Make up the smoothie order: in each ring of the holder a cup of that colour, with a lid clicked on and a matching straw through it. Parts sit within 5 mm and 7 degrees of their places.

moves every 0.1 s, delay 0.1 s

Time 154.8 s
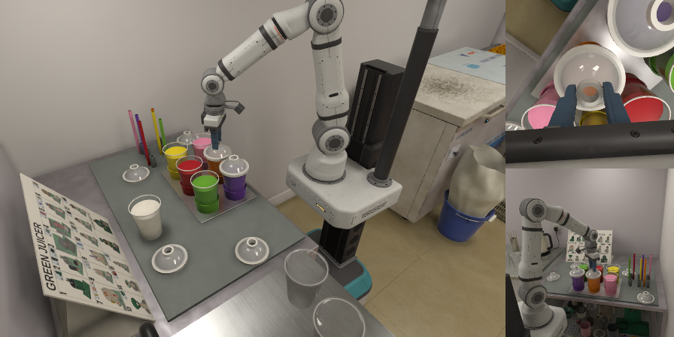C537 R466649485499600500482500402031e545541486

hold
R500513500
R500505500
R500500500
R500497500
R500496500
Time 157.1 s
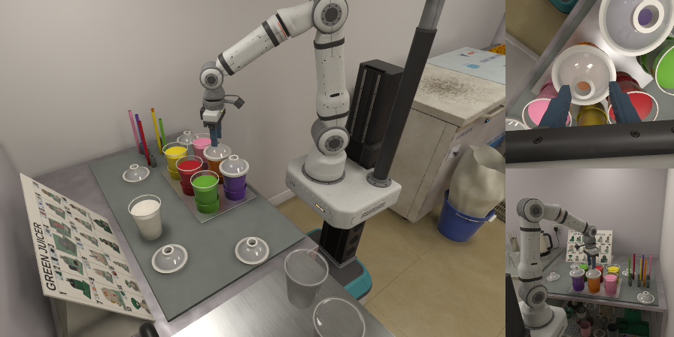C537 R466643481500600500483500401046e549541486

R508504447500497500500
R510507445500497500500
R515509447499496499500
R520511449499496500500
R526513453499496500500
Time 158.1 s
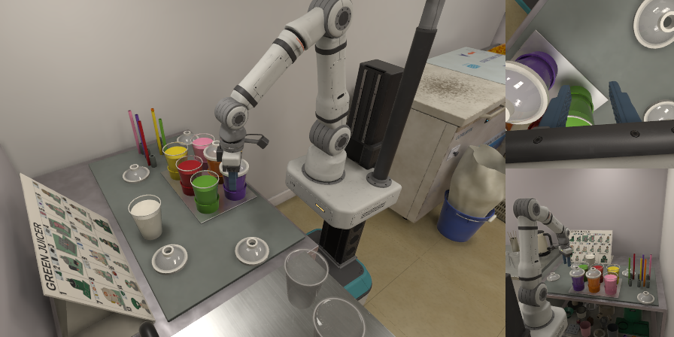C537 R483652432500600501495501400046e548542474

R517526453499497500500
R517526454499497500500
R518526454499497500500
R517524458499497500500
R513518468500497500500
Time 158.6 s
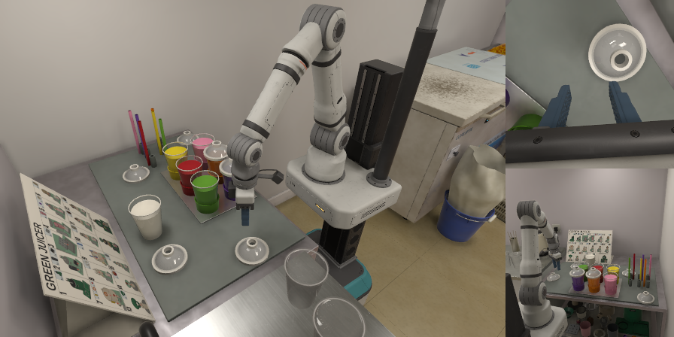C537 R492665408500600501500501400046e541546459

R508512479
R504506490
hold
R500500500
hold
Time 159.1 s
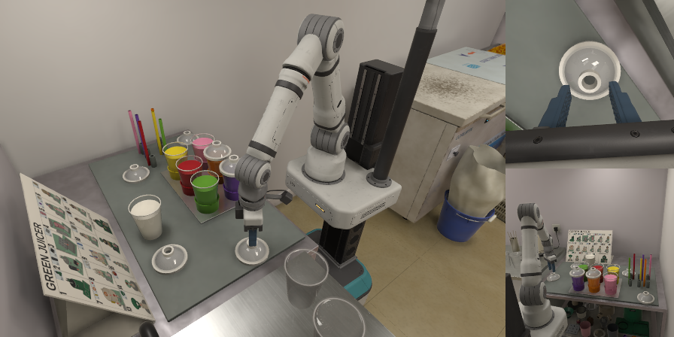C537 R496671398500600501503501400046e539550452

R500501500499500500497
R500506500499500500496
R500511501
R499515500500500500497
R500516500
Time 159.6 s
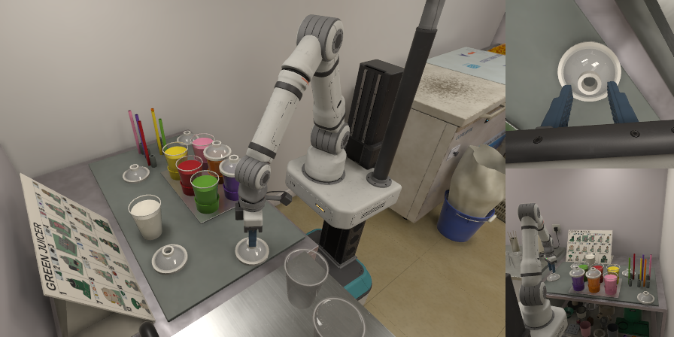C537 R496673398500600500503500400042e538550451

R500513500500500500497
R500509500
R500504500500500500497
hold
R500500500500500500497
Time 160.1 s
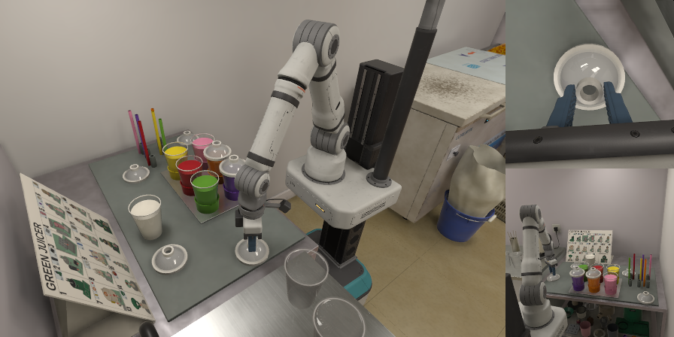C537 R495679398500600500503500400034e536552448

R500500500
R500500500500500500497
hold
R500499500
R500492501
R498482503
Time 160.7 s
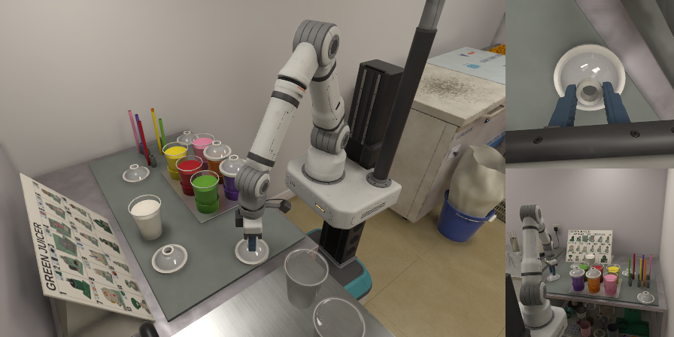C537 R496679398500600500503500400031e536552448

R492469510
R486460517
R479456525
R476458530
R473461533
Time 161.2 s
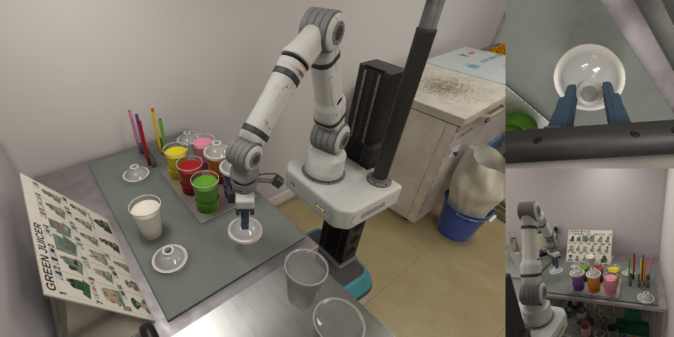C537 R489661406500600500503500400031e540547458

R472463533
R471466535
R469471538
R466481541
R464491543
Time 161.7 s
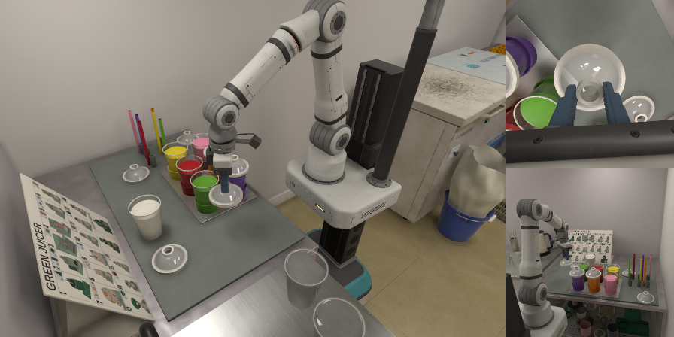C537 R475644425500600500503500400031e544543471

R464498543
R466500540
R474500531
R483500521
R492499510
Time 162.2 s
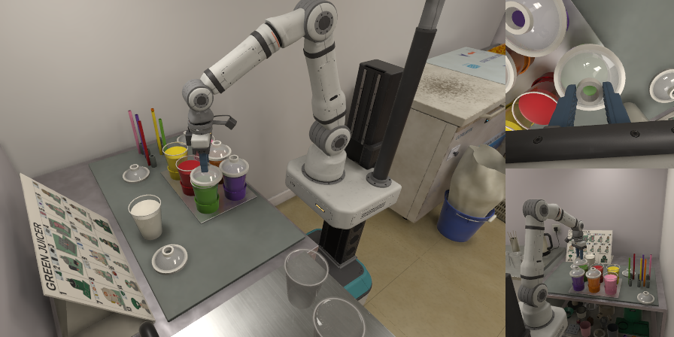C537 R460643444501600500503500400031e538544475

hold
hold
R500500500
R500501500
R500506500
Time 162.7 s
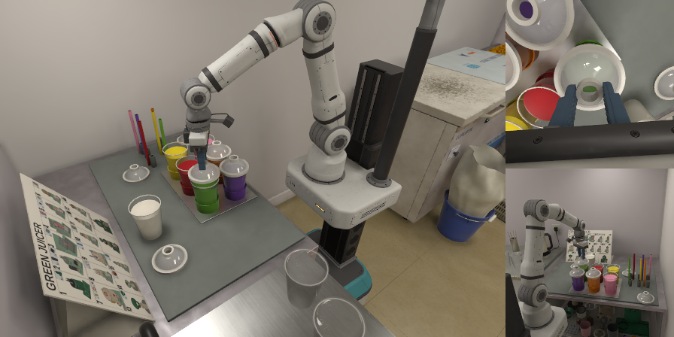C537 R458643446500600500503500400031e537544476

R500511500
R500513500
R500512500
R501513500
R500514500
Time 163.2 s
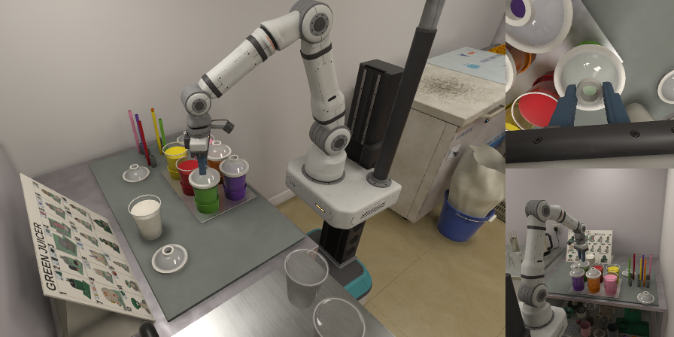C537 R458648446500600500503500400031e535545475

R500515500
R500520500
R500521500
hold
R500521500
hold
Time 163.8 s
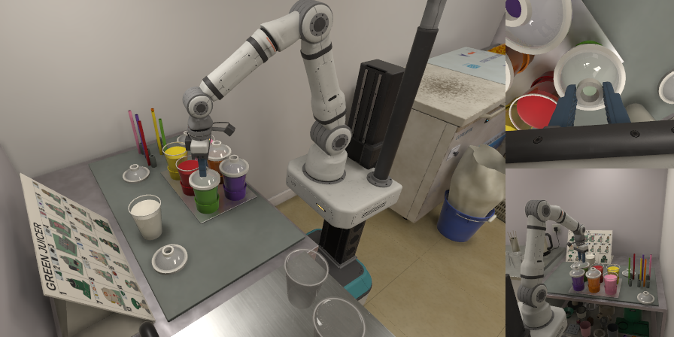C537 R458649446499600500503500400031e534545474

R500520500
R500513500
R500505500
R500500500
R500497500
R500496500
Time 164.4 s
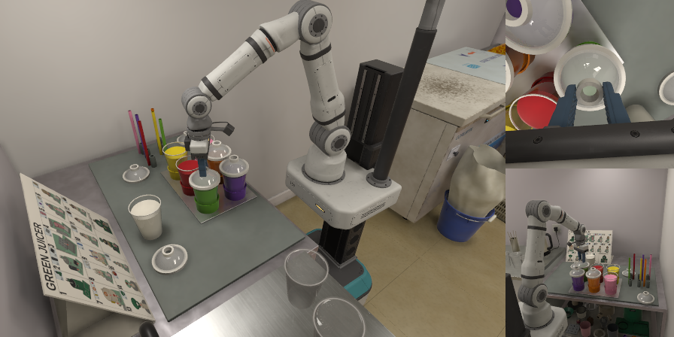C537 R458649446500600500503500400031e535545475

hold
hold
R500499500
R500501500500500500515
hold
hold
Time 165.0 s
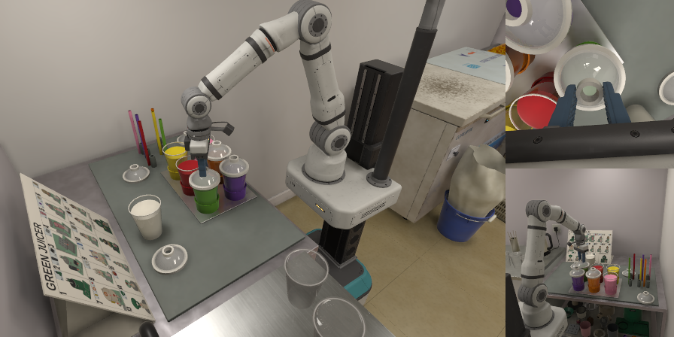C537 R458649446500600500503500400036e534545474

hold
hold
hold
R500492500
R500483499
R498478493
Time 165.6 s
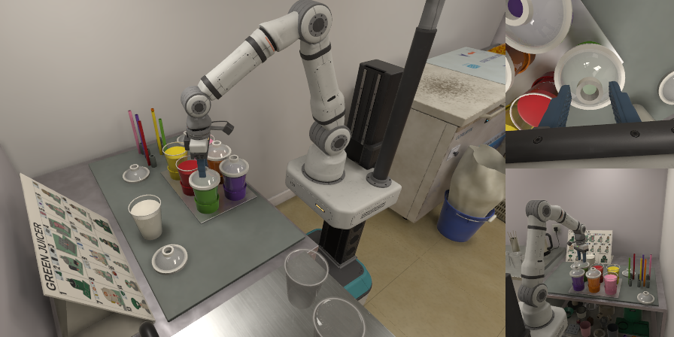C537 R458647446501600500503500400046e535545475

R495481484
R488492470
R484505458
R482518452
R482526451
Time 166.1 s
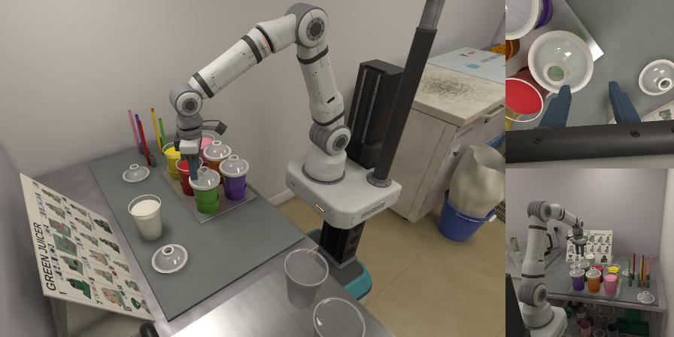C537 R453643433501600501503501400046e532547470

R483530452
R483532453
R483533453
R483533454
R483532455
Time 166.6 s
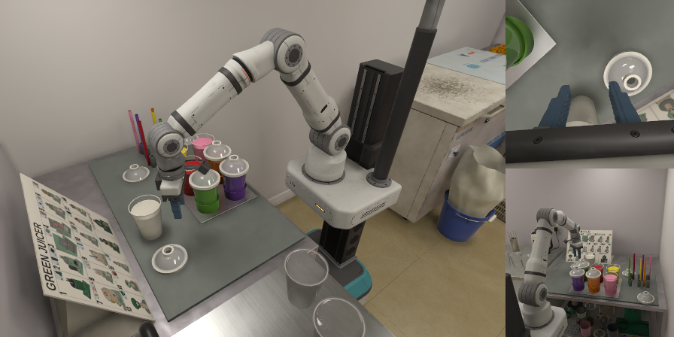C537 R443659409501600501503501400046e516559455

R485531458
R488524467
R492516478
R496507490
hold
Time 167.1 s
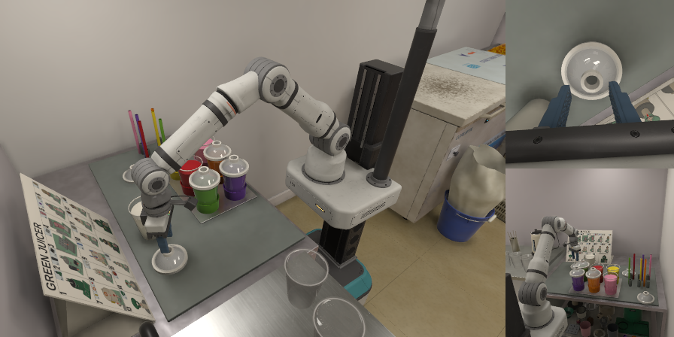C537 R437671392501600501503501400046e506573442

hold
hold
hold
R500505500500500500497
R500511500500500500496
R500516500
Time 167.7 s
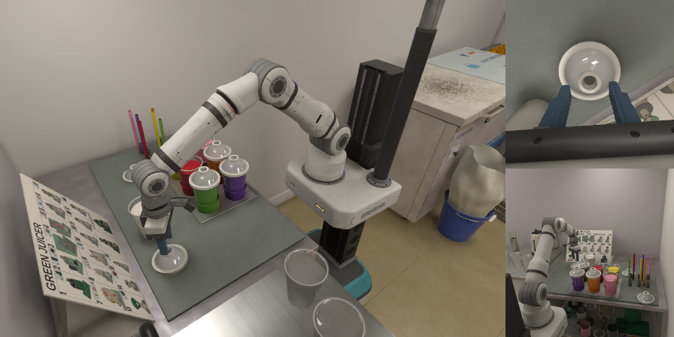C537 R437672392500600500503500400046e505574441

R500516500500500500497
R500513501
R500509501500500501497
hold
R500501500500500500497
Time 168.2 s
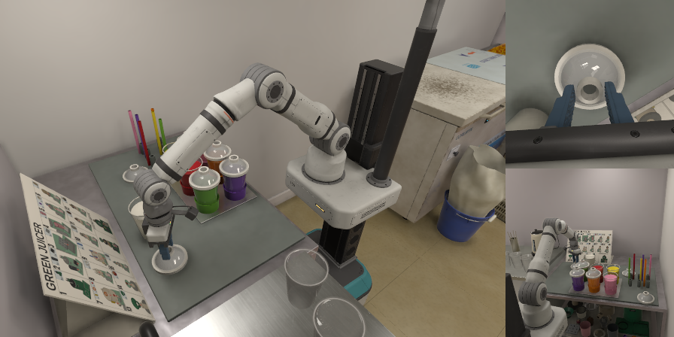C537 R437679392500600501503501400036e503576440

hold
R500500500500500500497
hold
hold
hold
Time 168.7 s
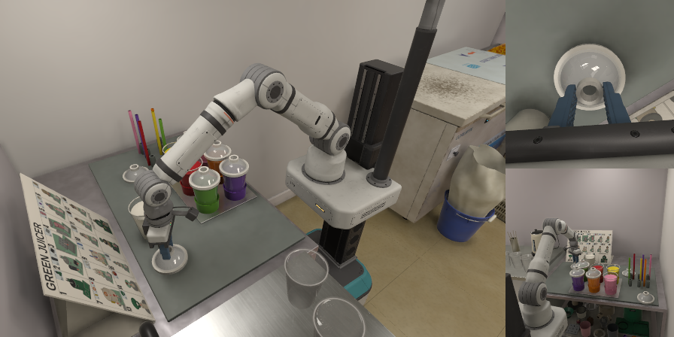C537 R437679392500600501503501400031e503577440

R500492501
R501483503
R505469512
R509461522
R513457531
R515459536
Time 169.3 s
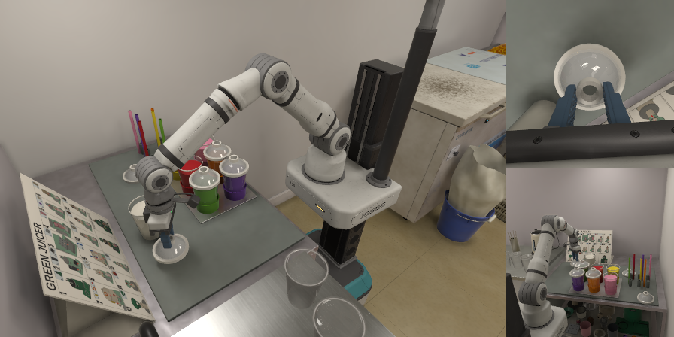C537 R438668396500600501503501400031e508570444

R515461538
R512462540
R502464542
R493466544
R484472545
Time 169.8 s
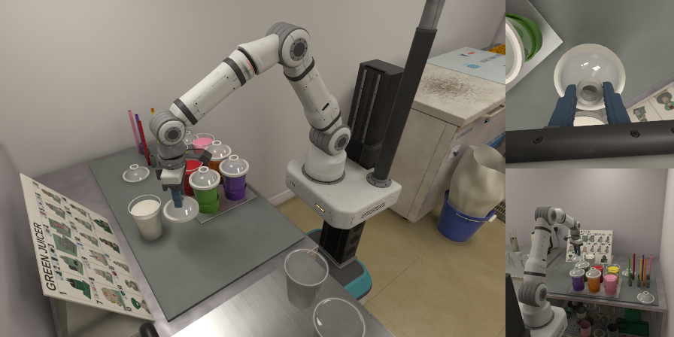C537 R445648416499600500503500400031e520555459

R481477547
R483483550
R488488553
R496495555
R501501556
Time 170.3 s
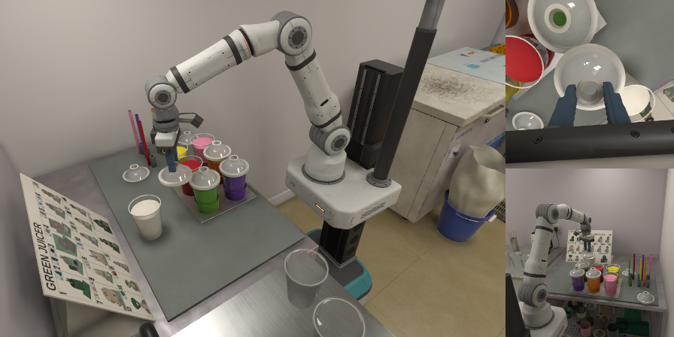C537 R438638441500600500503500400031e522551470

R507507554
R510512549
R511512536
R508510523
R504505511
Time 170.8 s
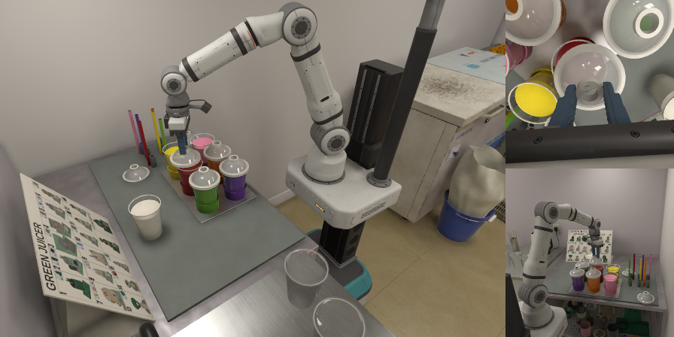C537 R442641466500600500503500400031e527548480

hold
hold
hold
R500506500
R500511500
R500514499
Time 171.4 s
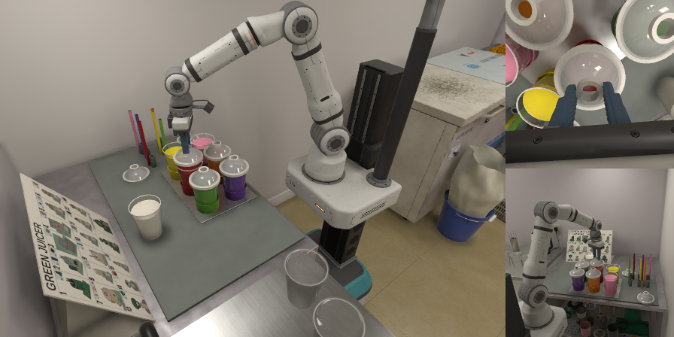C537 R443643469500600501503501400031e527547481

R500512499
R501512500
R500513500
R500516500
R500520500
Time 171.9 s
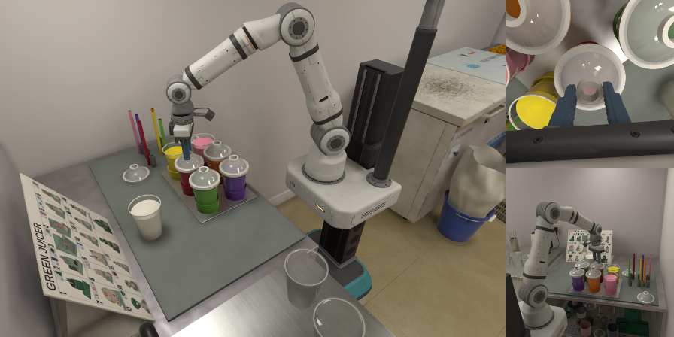C537 R443649468500600501503501400032e525548480

R500522500
hold
hold
R500513500
R500505500
R500500500
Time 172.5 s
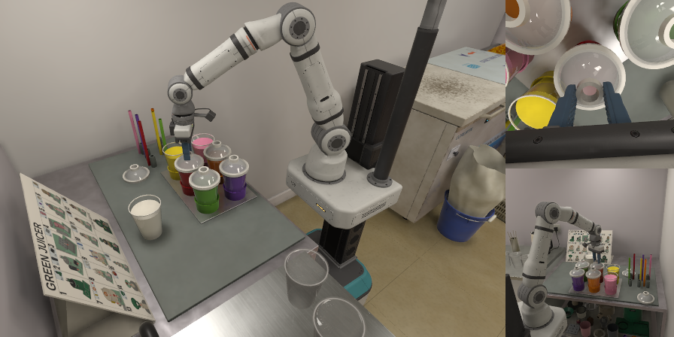C537 R443649468499600500503501400032e525548480

R500496500
hold
hold
hold
R500498500
R500501500500500500515
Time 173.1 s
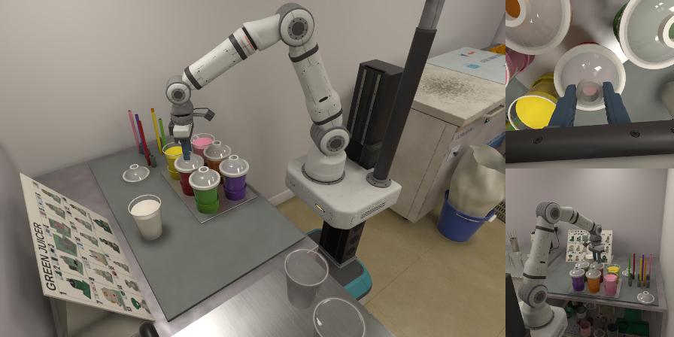C537 R443649468500600501503501400031e525548480

hold
hold
hold
hold
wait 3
R501493500
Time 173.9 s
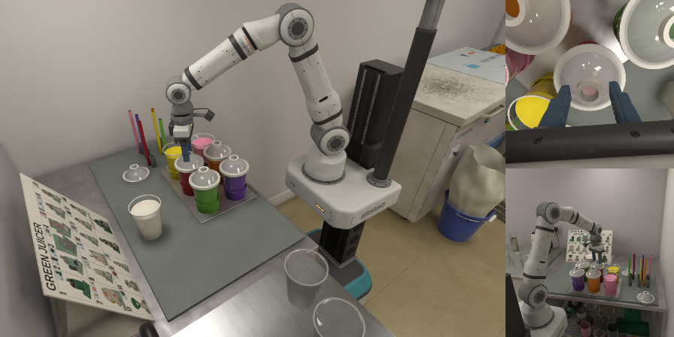C537 R443649468500600501503501400046e525548480

R500485500
R495479501500498500500
R487480503500497500500
R473490507500497500500
R463502509500496500500
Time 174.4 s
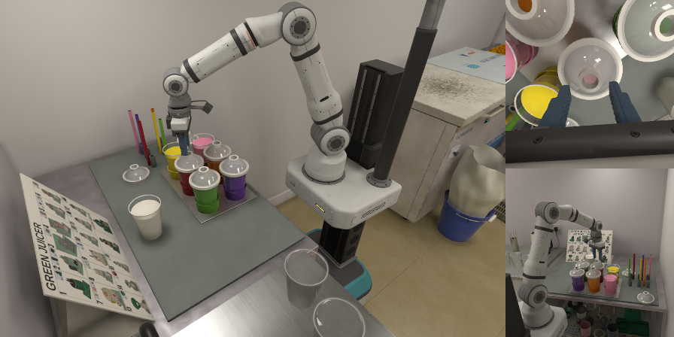C537 R441642469500600501505501400046e526548481

R455514511500496500500
R452520512500496500500
R452524512500496500500
R453525512500495501500
R454526512500495501500
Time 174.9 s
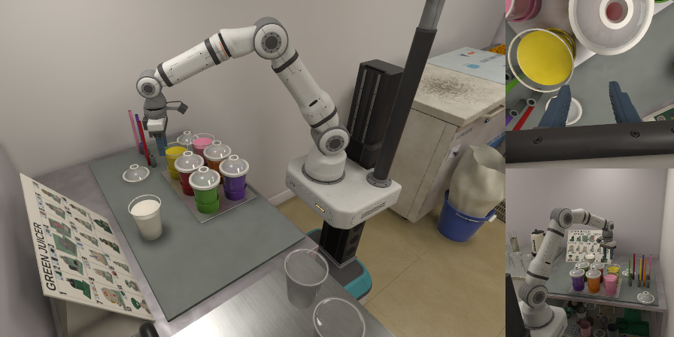C537 R419648475501600500512500401046e506559481

R454527513500496501500
R454528514500496500500
R456528516500496501500
R460527519500496501500
R465525522500497501500
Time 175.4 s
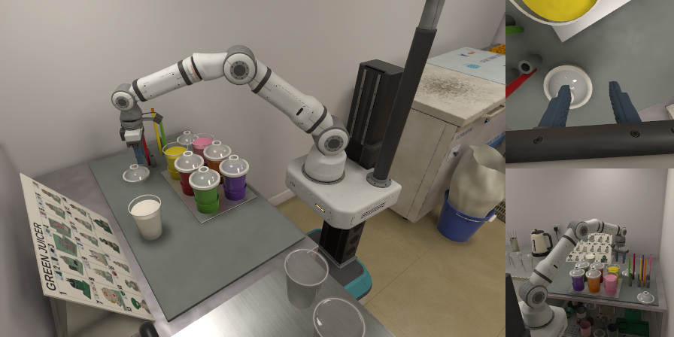C537 R396662483501600500520500402046e486580484

R475520521500497500500
R486513516
R495504508
R498501503
hold
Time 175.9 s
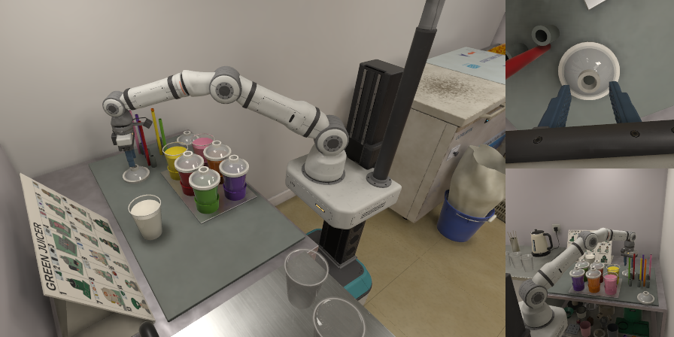C537 R385671492501600500523500403046e476595488

R500500500
hold
hold
R501499499
hold
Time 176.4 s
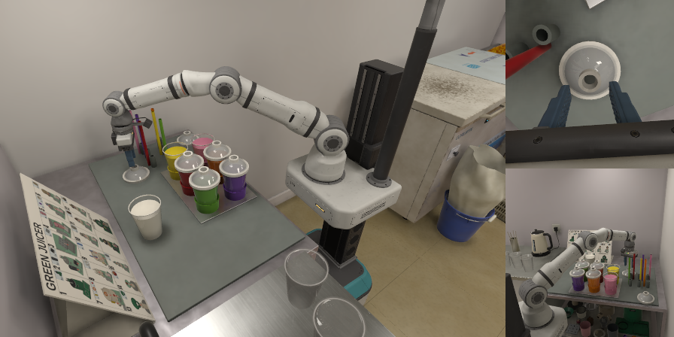C537 R385671492501600500523500403046e476595488

hold
hold
R500506500500500500497
R501511501
R501516501
R500517501500500501497
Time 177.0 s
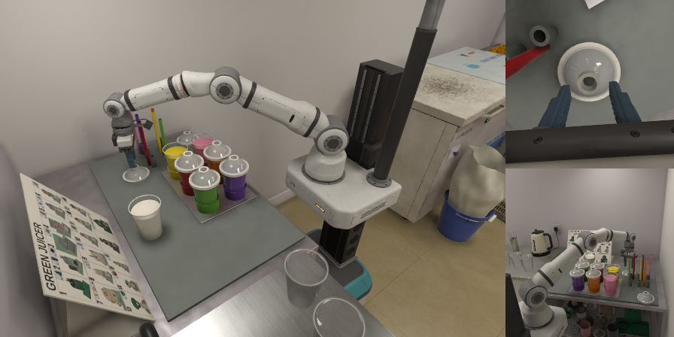C537 R385673491501600500523500403045e476595488

R500514500
R500509500500500500497
R500504500
R500501500500500500497
hold
